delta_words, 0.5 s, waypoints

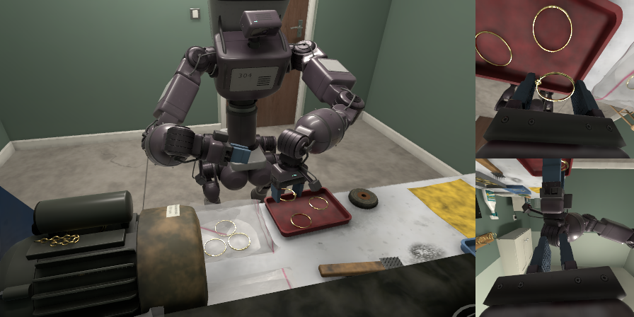R 18 398 666, 94 31 17, -24 19 95, 19. L 152 550 690, -1 100 0, -92 -1 -38, 63. Camera 615, 0 52 85, 100 -1 0

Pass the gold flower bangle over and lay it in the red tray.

R down 1 tipaway 0 L right 4 down 12 away 1 tipaway 0 close 8
